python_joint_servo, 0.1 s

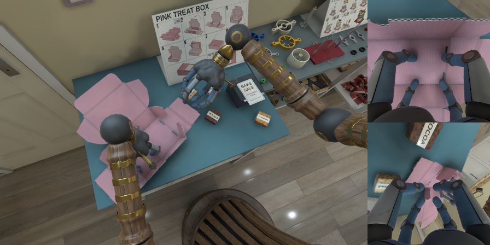R joints 69 28 -68 95 70 -95 -72, 624 -238 98, 6 69 -72, 9 71 69, 38, tips 0 -29 177, 29 0 177, 0 29 177, -28 0 177. L joints 15 22 -45 93 16 -107 -9, 626 54 20, 1 0 -100, -74 67 0, 92, tips 0 56 178, 54 2 178, -1 -56 178, -57 0 179. Torso joints 462. Base. Camera 388 53 763, 25 -28 -93, -71 -71 2
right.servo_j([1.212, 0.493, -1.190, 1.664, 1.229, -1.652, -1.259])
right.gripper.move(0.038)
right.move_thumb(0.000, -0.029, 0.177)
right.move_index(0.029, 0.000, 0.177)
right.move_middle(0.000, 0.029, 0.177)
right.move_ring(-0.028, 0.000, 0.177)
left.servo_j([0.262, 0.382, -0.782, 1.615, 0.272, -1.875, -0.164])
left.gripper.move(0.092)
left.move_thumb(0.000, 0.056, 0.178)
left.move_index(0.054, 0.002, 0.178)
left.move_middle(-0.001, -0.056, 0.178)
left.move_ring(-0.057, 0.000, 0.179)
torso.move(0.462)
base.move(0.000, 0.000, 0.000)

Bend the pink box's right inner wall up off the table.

right.servo_j([1.214, 0.492, -1.186, 1.575, 1.239, -1.637, -1.376])
right.gripper.move(0.028)
right.move_thumb(0.000, -0.024, 0.176)
right.move_index(0.020, 0.000, 0.173)
right.move_middle(0.000, 0.019, 0.173)
right.move_ring(-0.019, 0.000, 0.174)
left.servo_j([0.264, 0.371, -0.784, 1.598, 0.269, -1.851, -0.165])
left.gripper.move(0.090)
left.move_thumb(0.000, 0.055, 0.179)
left.move_index(0.053, 0.000, 0.178)
left.move_middle(0.000, -0.055, 0.179)
left.move_ring(-0.055, 0.000, 0.179)
torso.move(0.461)
